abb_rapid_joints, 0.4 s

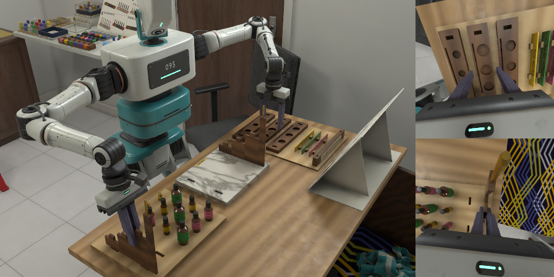R joints 97 74 -97 85 -90 79 -171, 502 -500 108, 20 0 -98, 3 -100 0, 8. L joints 110 76 -120 122 89 -79 138, 363 346 52, 0 0 -100, 100 7 0, 69. Torso joints 344. Base. Camera 1242 -1005 922, -58 64 -51, 75 66 -3
T_ROB_R: MoveAbsJ [97.1,74.5,-96.6,84.9,-90.1,79.2,-171.0], vmax, fine, tool0;
T_ROB_R: g_MoveTo 8.2;
T_ROB_L: MoveAbsJ [110.4,75.9,-120.3,121.6,88.7,-78.7,138.5], vmax, fine, tool0;
T_ROB_L: g_MoveTo 69.4;
Set_torso [343.8];
Set_base [0.0,0.0,0.0];

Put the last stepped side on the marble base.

T_ROB_R: MoveAbsJ [98.8,74.3,-95.2,84.6,-90.0,82.2,-170.3], vmax, fine, tool0;
T_ROB_R: g_MoveTo 6.5;
